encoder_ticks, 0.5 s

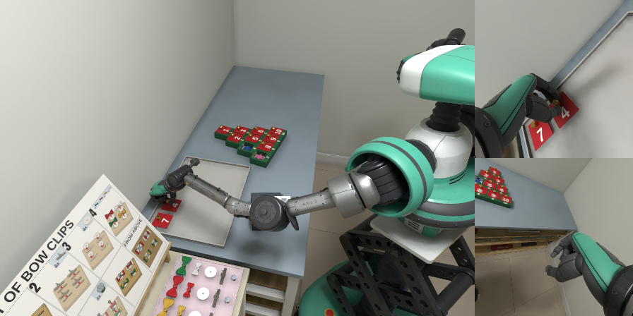R joints 20 60 37 131 74 -114 21, 364 -385 344, 0 0 -100, 100 -1 0, 10, tips 15 29 124, 15 65 126, 6 44 74, -10 40 66, -22 39 59. L joints 50 47 -23 49 44 -52 11, 617 575 31, 0 -1 -100, -90 -43 0, 11, tips 15 -33 124, 24 -59 125, 6 -59 125, -10 -40 66, -22 -39 59. Torso joints 230. Base. Camera -202 826 928, 63 -44 -64, -58 -82 0
2277,2728,2474,3535,2885,749,2291,10,15,29,124,15,65,126,6,44,74,-10,40,66,-22,39,59,2620,2588,1791,2602,2546,1454,2171,11,15,-33,124,24,-59,125,6,-59,125,-10,-40,66,-22,-39,59,230,0,0,2048

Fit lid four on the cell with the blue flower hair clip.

2277,2728,2474,3535,2885,749,2291,11,15,29,124,15,65,126,6,44,74,-10,40,66,-21,40,59,2620,2588,1791,2602,2546,1454,2171,0,16,-43,121,23,-55,123,6,-55,123,-10,-40,63,-21,-39,56,230,0,0,2048
